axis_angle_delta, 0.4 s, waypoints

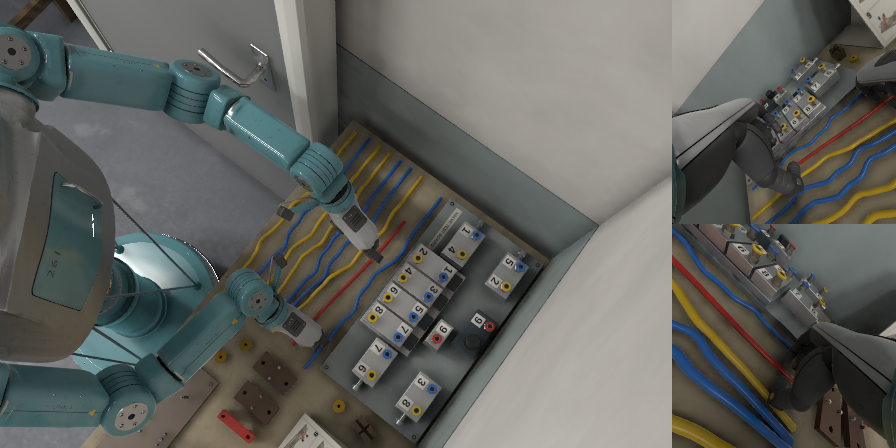R 519 -84 -2, -1 1 -100, 84 -54 -1, 12, tips 15 25 106, 18 61 107, 6 43 74. L 608 76 131, 0 0 -100, -80 60 0, 34, tips 15 -13 111, 16 -81 112, 6 -43 74. Base. Camera 609 -228 1406, -3 26 -97, 100 8 -1

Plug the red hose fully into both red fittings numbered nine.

right position: 0.0 -0.1 -0.6; rotation: -0.75 -0.63 -0.21 0.8; gripper: 0.0; thumb: 0.3 1.4 -0.3; index: 0.2 -1.1 -0.4; middle: 0.0 0.0 -0.5
left position: 0.1 0.0 0.0; gripper: 3.5; thumb: 0.1 0.0 0.0; index: 0.0 0.0 0.0; middle: 0.0 0.0 0.0
base: 0.0 0.0 0.0
